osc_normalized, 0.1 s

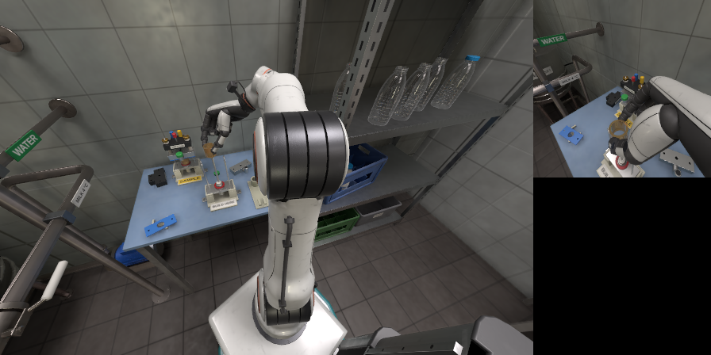R 557 -93 1086, -7 58 -81, 99 13 0, 20, tips 22 38 176, 22 94 178, 10 63 89, -15 60 80, -31 59 73. Base. Camera 3 103 1461, 54 -46 -70, -65 -76 0

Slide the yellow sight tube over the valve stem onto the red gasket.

[0.000, -0.003, -0.011, 0.000, 0.000, 0.000, 0.93, 0.000, 0.000, 0.000, 0.000, 0.000, 0.000, 0.000, 0.000, 0.000, 0.000, 0.000, 0.000, 0.000, 0.000, 0.000, 0.000, 0.000, 0.000]
